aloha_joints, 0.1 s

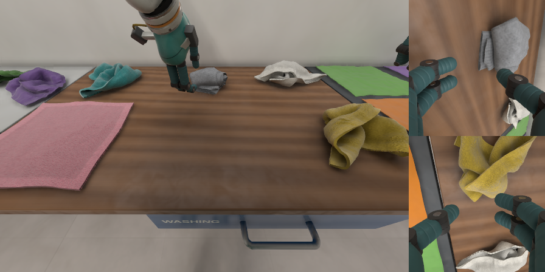R joints 79 87 -75 94 108 -75 -67, 457 -384 951, 0 18 -98, 0 98 18, 40, tips 0 -29 145, 12 28 146, -12 28 147. L joints 119 32 -129 100 47 -31 -71, 560 31 887, 56 -20 -80, 76 -25 60, 44, tips 0 31 145, 12 -30 146, -12 -30 146. Torso joints 479. Base. Head 0 45. Camera 190 0 1035, 71 0 -71, 0 -100 0
[2.071, 0.564, -2.256, 1.746, 0.827, -0.536, -1.246, 0.35, 0.000, 0.031, 0.145, 0.012, -0.030, 0.146, -0.012, -0.030, 0.146, 1.378, 1.513, -1.310, 1.643, 1.889, -1.314, -1.176, 0.31, 0.000, -0.029, 0.145, 0.012, 0.028, 0.146, -0.012, 0.028, 0.147, 0.479, 0.000, 0.000, 0.000, 0.001, 0.785]

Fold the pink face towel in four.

[2.162, 0.560, -2.315, 1.732, 1.207, -0.440, -1.532, 0.35, 0.000, 0.031, 0.146, 0.012, -0.030, 0.147, -0.012, -0.030, 0.146, 1.377, 1.510, -1.311, 1.640, 1.888, -1.314, -1.176, 0.31, 0.000, -0.029, 0.145, 0.012, 0.027, 0.147, -0.012, 0.028, 0.147, 0.479, 0.000, 0.000, 0.000, 0.001, 0.785]
